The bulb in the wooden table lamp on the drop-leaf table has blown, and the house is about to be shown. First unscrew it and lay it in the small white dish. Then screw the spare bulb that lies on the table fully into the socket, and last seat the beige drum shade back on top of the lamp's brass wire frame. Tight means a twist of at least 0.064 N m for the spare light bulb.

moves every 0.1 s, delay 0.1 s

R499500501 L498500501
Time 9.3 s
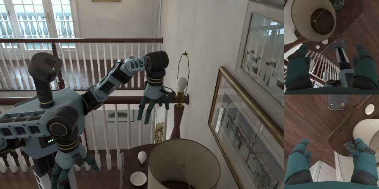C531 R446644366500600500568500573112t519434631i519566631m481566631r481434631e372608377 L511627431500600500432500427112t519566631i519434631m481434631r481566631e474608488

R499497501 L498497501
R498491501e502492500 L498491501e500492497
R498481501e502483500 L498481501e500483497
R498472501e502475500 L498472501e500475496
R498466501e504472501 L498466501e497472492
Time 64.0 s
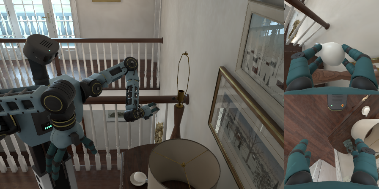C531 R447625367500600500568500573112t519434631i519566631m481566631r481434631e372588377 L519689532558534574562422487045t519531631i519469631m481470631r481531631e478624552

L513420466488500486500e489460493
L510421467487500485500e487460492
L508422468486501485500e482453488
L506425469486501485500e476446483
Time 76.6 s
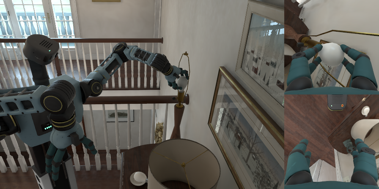C531 R446625367500600500568500573112t519434631i519566631m481566631r481434631e372588377 L553635515569566530561425526041t519527630i519470631m481466631r481530631e464607556

L495500506500564500500e449534542
L498500505500558499500m500514498
L499500504499549499500i500514497
L500499503499534499500
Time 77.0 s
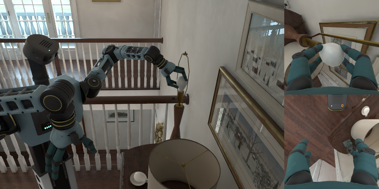C531 R446625367500600500568500573112t519434631i519566631m481566631r481434631e373589377 L552635516573566481564425483040t519528630i519471631m481467631r481531631e450618567

L499499501499520499500
L498499500
hold
L497499499500500500500
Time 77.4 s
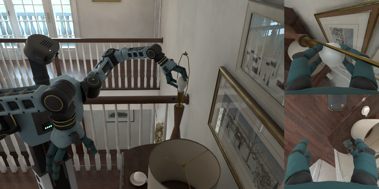C531 R447625367500600500568500573112t519434631i519566631m481566631r481434631e373589377 L553635516568565468559424472040t519528630i519471631m481467631r481531631e450622568

hold
Lt500494499i500509498m500509499r500487498
L498499500500499500500t500498500i500503500m500503500r500496500
L498499499500496500500t500501500i500499500m500499500r500501500
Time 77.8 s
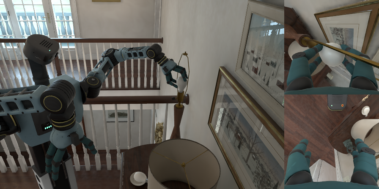C531 R446625367500600500568500573112t519434631i519566631m481566631r481434631e373589377 L552635516568566468560425472041t519529630i519471631m481467631r481532631e450621568

L497499498500487500500t500503500i500497500m500497500r500503500
L497499496500475500500t500506500i500493500m500495500r500505500
L496499494500460500500t500508500i500491500m500493500r500507500
L497498493501449499500t499508500m500497500r500504500
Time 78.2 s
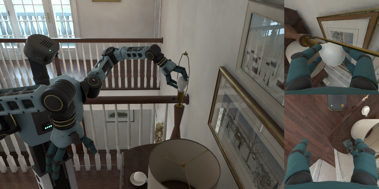C531 R446625367500600500568500573112t519434631i519566631m481566631r481434631e372589377 L552635516573567484565425486053t519535631i519465631m481463631r481537631e450616567

L498498493501443499500t499504500i500497500
L500498493500442498500t500501500m500501500e557484461
L502499496499442498500r500499500e560486453
L502500498499442498500e553479443
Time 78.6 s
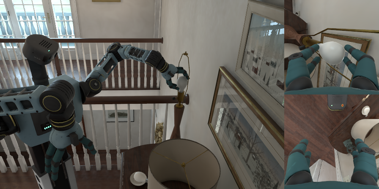C531 R446625366500600500568500573112t519434631i519566631m481566631r481434631e373589377 L552634515568566531561425526061t519539631i519462631m481462631r481539631e466609555

L502501498500445499500
L500500496500452499500
L499500494501462499500t500491501i500508500m500501500r500492500
L498500495500477499500t500488501i500512500r500488500
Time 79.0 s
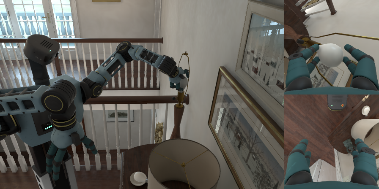C531 R447625366500600500568500573112t519434631i519566631m481566631r481434631e372588377 L553634515541566563536425555057t519537631i519463631m481461631r481537631e477600536

L498500498500493500500t500488500i500512500r500488500
L497500501500510500500t500499499i500502499m500504500r500498499e491495508
L496500504500525500500t500498499i500506499m500511500r500492498
L495500505500540500500t500494498i500513497m500517498r500485496e473514552
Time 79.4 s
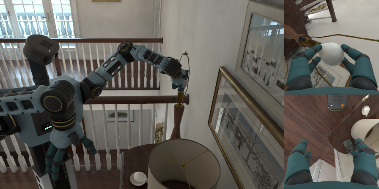C531 R447625366500600500568500573112t519434631i519566631m481566631r481434631e372588377 L553635515542565563537424554044t519529631i519469631m481465631r481531631e477599536

L494499505500552500500t500491498i500517496m500517497r500483496e464527565
L495500504500561500500m500515497e449528567
L495500505500566500500e441531561
L495500506500567500500e443534551
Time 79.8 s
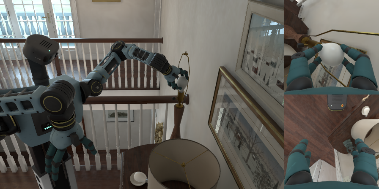C531 R446625367500600500568500573112t519434631i519566631m481566631r481434631e372588377 L553635516570566526562425522041t519527630i519470631m481467631r481531631e461607557

L497500506500564500500e456539540
L498500504499555499500t499494499
L499499503499544499500t499495499i500510498m500510499r500487498
L499499502499527499500t500498500i500503500m500503500r500496500
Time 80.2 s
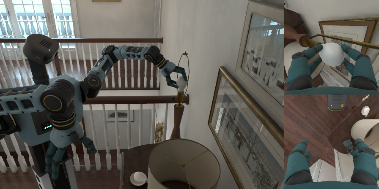C531 R446625367500600500568500573112t519434631i519566631m481566631r481434631e373588377 L552635516572566478563425480041t519528630i519471630m481468631r481532631e450618568

L499499501500512500500t500501500i500499500m500498500r500501500
L498499499500494500500t500502500i500496500m500496500r500502500
L496499497500478500500t500504500i500495500m500495500r500504500
L496499495500461500500t500509500i500492500m500493500r500507500
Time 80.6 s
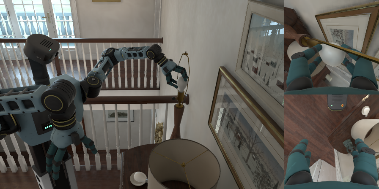C531 R447625367500600500568500573112t519434631i519566631m481566631r481434631e372588377 L553635516571566475562425478047t519531631i519468631m481464631r481534631e449619568

L497498494500449500500t499509500m500497500r500505500
L498498493500442499500m500499500r500502500
L501498493500440498500t499501500
L502499495500440498500
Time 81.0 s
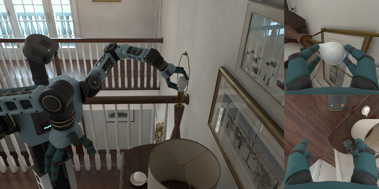C531 R446625366500600500568500573112t519434631i519566631m481566631r481434631e373588377 L552635515572566519564425516061t518540631i519462631m481461631r481539631e460609559

L503499497500440499500e555476439
L501500497500443499500
L500500496500451499500
L499500494500463499500t500490500i500510500r500491499
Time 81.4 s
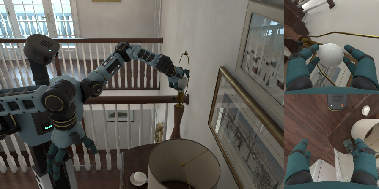C531 R447625366500600500568500573112t519434631i519566631m481566631r481434631e372588377 L553635515547566559541425551061t518539631i519462631m481461631r481539631e476601540

L498500496500478499500t500488500i500512500r500488499
L498500499500494500500t500488500i500512500r500488500
L497500502500511500500t501500500i500501500m500504500r500498500
L496500504500527500500t500497499i500507498m500510499r500492498
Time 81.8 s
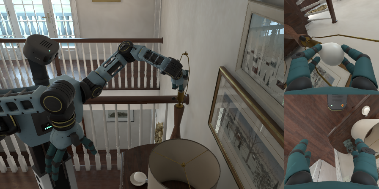C531 R446625366500600500568500573112t519434631i519566631m481566631r481434631e372588377 L553635515537565566533424557045t518530631i519469631m481462631r481532631e478599534

L494500505500542500500t500493498i500514497m500516498r500486497e477526557
L495499504500553500500t500491498i500516497m500516498r500484497e460524564
L494499504500562500500t500493499i500515497r500485497e444520563
L494500505500566500500
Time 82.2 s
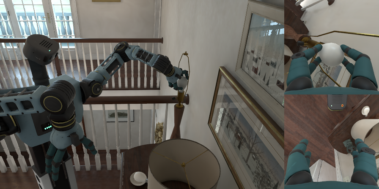C531 R446625366500600500568500573112t519434631i519566631m481566631r481434631e372588377 L553635515565566538557425532041t519528630i519470631m481467631r481531631e467606553

L495500506500567500500
L497500505500563500500
L498500504499554499500t500493498i500513497m500512498
L499499503499542499500t500495499i500509498m500508499r500488498
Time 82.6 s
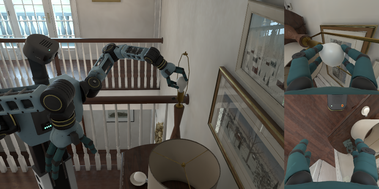C531 R446625367500600500568500573112t519434631i519566631m481566631r481434631e373588377 L552635516574566486565425487041t519529631i519471631m481468631r481531631e450615566

L499499502499526499500t500498500i500502500m500502500r500496500
L499499501500510500500t500501500i500498500m500498500r500501500
L498499499500492500500t500503500i500496500m500496500r500503500
L496499497500477500500t500506500i500494500m500494500r500505500
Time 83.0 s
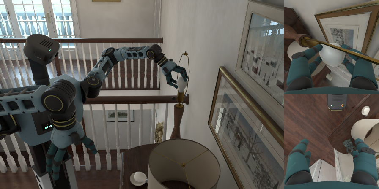C531 R447625367500600500568500573112t519434631i519566631m481566631r481434631e373588377 L553635517570566471561424475045t519531631i519469631m481466631r481534631e449619568

L496499495500460500500t499508500i500492500m500493500r500507500
L497498494500448500500t499508500i500492500m500497500r500505500e527470477
L499498493500441499500t500503500i500496500r500501500e545473467
L501498493500440498500i500499500m500501500e560484459
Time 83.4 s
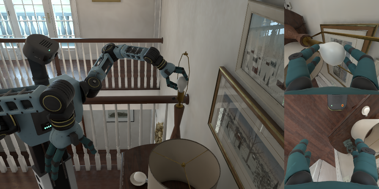C531 R446625366500600500568500573112t519434631i519566631m481566631r481434631e372588377 L552635515574566508566425506062t518539631i519461631m481461631r481539631e455610562

L502499495500440498500e561483450
L502500497500440499500e555476439
L501500497500444499500
L500500496500452499500
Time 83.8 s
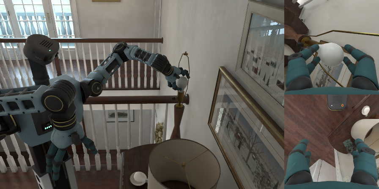C531 R447625367500600500568500573112t519434631i519566631m481566631r481434631e373588377 L553635516554566553547425546061t519539631i519462631m481461631r481538631e473603545

L499500494500464499500t500489500i500511500r500490500
Lt500488500i500512500r500488500
L498500499500496500500t500488500i500512500r500488500
L497499503500513500500t499500500i500501500m500504500r500498499
